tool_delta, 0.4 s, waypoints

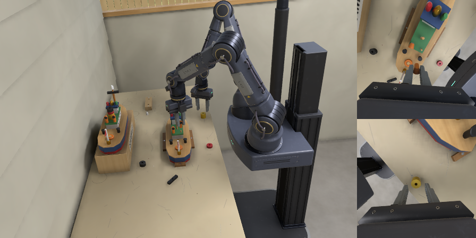R 65 857 1543, 0 100 0, -89 0 45, 44. L -52 754 1238, 0 100 0, 91 0 42, 16. Base. Camera 914, -4 51 86, 100 8 0

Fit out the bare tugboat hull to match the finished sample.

R500500500 L535512525500501542484 B500500500
